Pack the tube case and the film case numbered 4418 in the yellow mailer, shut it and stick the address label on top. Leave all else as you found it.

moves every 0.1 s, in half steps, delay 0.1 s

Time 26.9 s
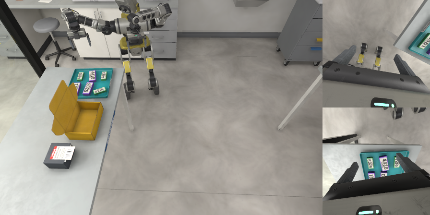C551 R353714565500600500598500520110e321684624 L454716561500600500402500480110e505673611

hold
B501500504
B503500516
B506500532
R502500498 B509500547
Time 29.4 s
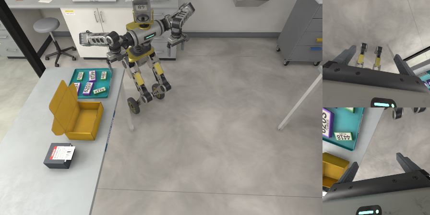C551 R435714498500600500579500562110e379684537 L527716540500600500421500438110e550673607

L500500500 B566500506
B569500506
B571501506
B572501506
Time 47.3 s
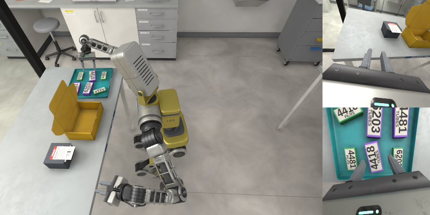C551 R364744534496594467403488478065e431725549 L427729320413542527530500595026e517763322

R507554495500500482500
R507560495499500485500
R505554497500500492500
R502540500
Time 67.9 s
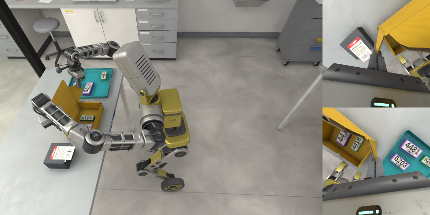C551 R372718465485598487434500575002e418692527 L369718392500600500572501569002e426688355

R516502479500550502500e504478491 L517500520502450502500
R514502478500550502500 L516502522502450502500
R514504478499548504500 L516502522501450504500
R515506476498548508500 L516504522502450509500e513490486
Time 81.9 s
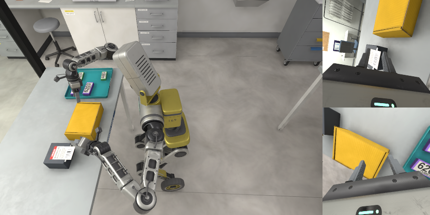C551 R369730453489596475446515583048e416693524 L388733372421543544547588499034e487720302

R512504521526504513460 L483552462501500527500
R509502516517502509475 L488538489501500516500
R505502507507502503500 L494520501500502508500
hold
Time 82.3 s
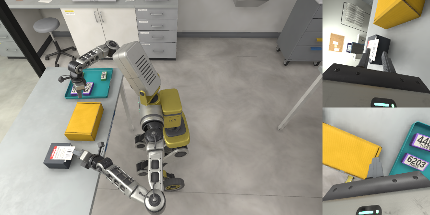C551 R371730457481597488448500585000e418690525 L386741367416531545534594499034e492722302

hold
hold
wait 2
L490500500500500502500
L480500500501498506500
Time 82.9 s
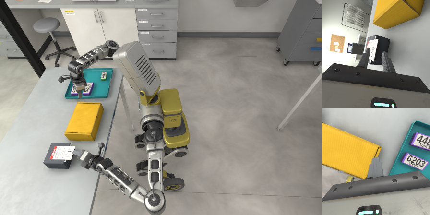C551 R371731457481597488448500585000e418690524 L385741367416530545533594499034e491722302

L467502500500498510500
L459502500500500512500
L463502501500500510500
L475500501501500506500
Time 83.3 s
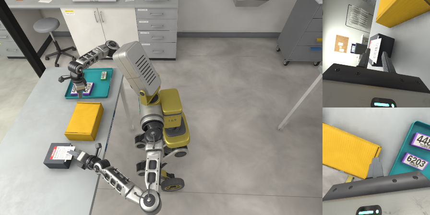C551 R371731457481597488448500585000e418690524 L378742368414524545526596499034e484723303

L487500502
L496500499
hold
L500500500500500502466
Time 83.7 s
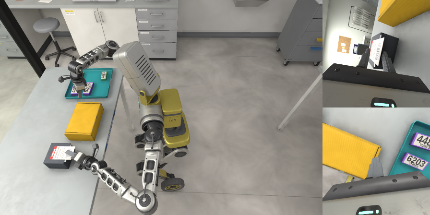C551 R371731457481597488448500585000e418690524 L376742368413522545525597499034e483724303

L500500500
hold
hold
hold
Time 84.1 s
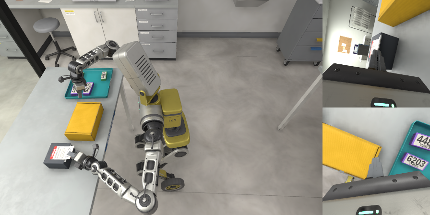C551 R371731457481597488448500585000e418690524 L376742368413522545524597499000e483724303

hold
L508486500
L515470499500500498500
L520450500499500494500
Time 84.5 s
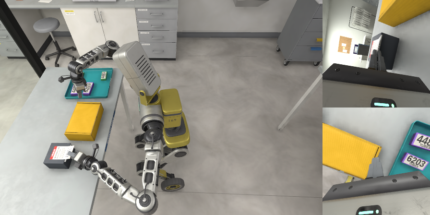C551 R371731457481597488448500585000e418690524 L377740368413522545524597499000e485723303

L520438504500500488500
L518440534501500486500
L516450574500502488500e450474506
L509468608500502492500
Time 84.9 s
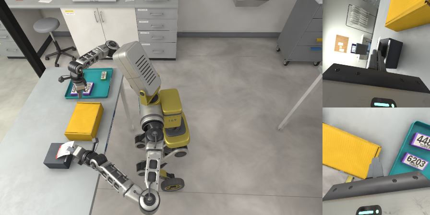C551 R371730457481597488448500585000e418690524 L381727373415529545532595499000e481719303

L502486625499502494500
R499500494 L499496632
R500500482 L498498634500502498500
R497498461 L499500632500502498500
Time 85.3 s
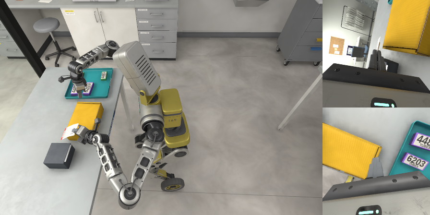C551 R371730456481597488448500585000e417690523 L381724400417533546536593498000e454714312

R496496438 L499500630e376478592
R495496422 L512516604500502508500
R497496414 L529536561502502523500
R496506416 L536548525503502525500
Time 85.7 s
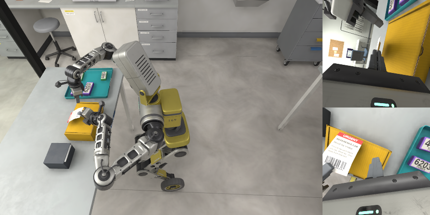C551 R370730442481598488448500585000e412687510 L383727424416529546532595498000e434715327

R496524426e485496440 L531548508502500519500
R496530448 L522542502500500510500
R498526469 L515536499
R499516485 L508526500
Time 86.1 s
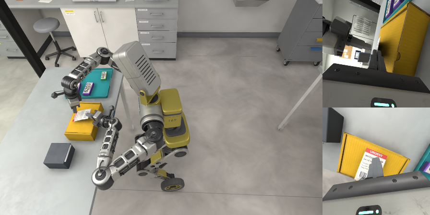C551 R369734428481598489448500585000e409687499 L389736426414519547521598499000e433726328

hold
hold
R500504500
R500520500
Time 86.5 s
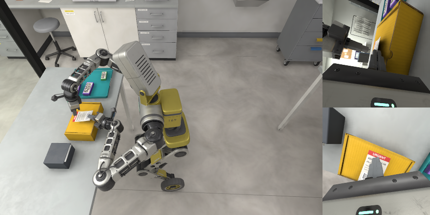C551 R369736427481597488448500585000e409688499 L390739426414519547521598499000e433727328

R500538500
R500538500
R500526500 L500500500500500500514
R500514500 L500496498
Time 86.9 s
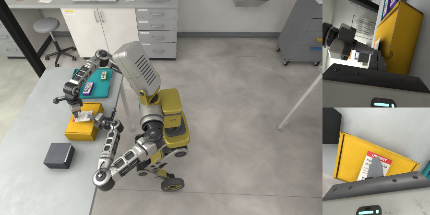C551 R369742427481597488448500585000e408690500 L389739426414519547521598499000e433727328

L500494498
L500494498
L499496496500502500500
L498498487500510500500
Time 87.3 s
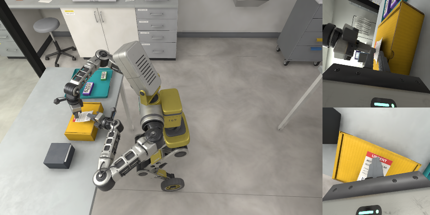C551 R369742427480597488448500585000e408691500 L390738426414519547521598499014e434726327

R500508500 L500500478500518500500
R500494500 L500500469500526500500
R506480501 L501498464500534500500
R537480497 L503494456498536500500
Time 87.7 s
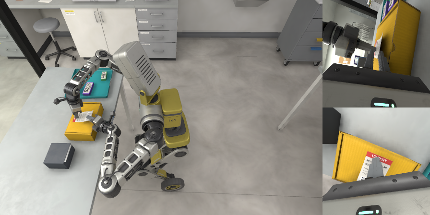C551 R369742427481598488448500585000e408690500 L390737420422519560520598496014e448724315

R564498496 L500486449500532500500
R549518499 L490468439500520500500
R518528500 L482456435
R502522500 L483458450500502500500
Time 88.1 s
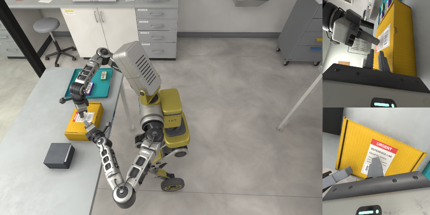C551 R379742426481597488448500585000e409689502 L388732408434519573519598491014e465713307

L488472467
L493488484
R498510500 L497498495
R498496500 L498500500
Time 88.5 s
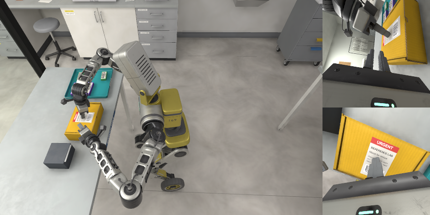C551 R379743426480597488448500585000e409689502 L386727402435519573519598491014e468708307

R504482499
R535482497
R564496496
R549516497
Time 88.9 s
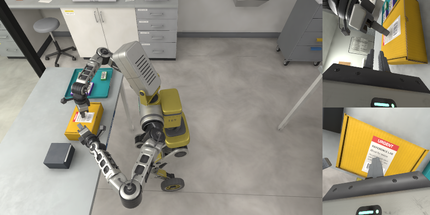C551 R384740426481597488448500585000e410687503 L386727402435519573519598491014e468707307

R518528500
R502524500
hold
hold
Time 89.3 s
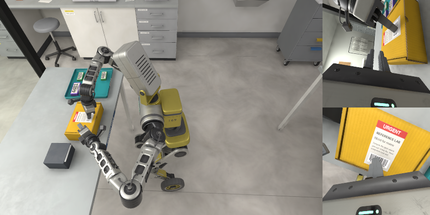C551 R388743426480597488448500585000e410687504 L386727402435519573519598491014e468707307

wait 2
R500496500e504492499 L496500497502500500531
R499476504500498498540 L494500491
R497444524500498500540 L489500482
R498424551500500500536 L484500477
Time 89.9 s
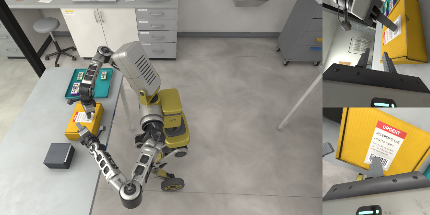C551 R388740427481598488447500585024e412685505 L385728400435518574519598492045e469707307

R498430583 L477500471
R497444607 L474500464
R498456616 L478500467
R500460606e544510578 L481500472
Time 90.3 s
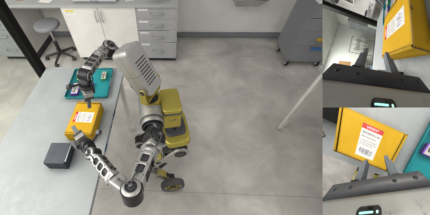C551 R388725446481597488447501585045e420685523 L380727394435518574519598492045e470702308

R499470577e536506554 L486500479
R499482549 L492500488
R498492522
R499498506
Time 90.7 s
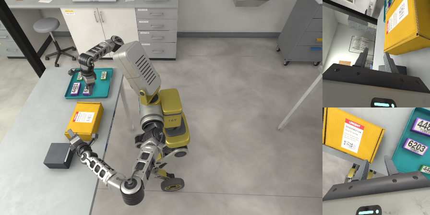C551 R388720461481597488447501585045e425686531 L378727390435518574519598492045e470700308

R500500500 L500500500
hold
hold
hold
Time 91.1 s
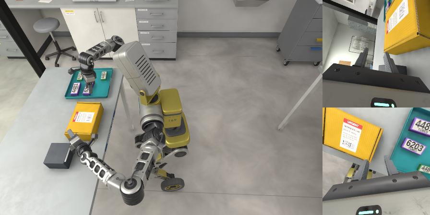C551 R388720461481597488447500585045e425686531 L378727390435518574519598492045e470700308

hold
hold
hold
hold
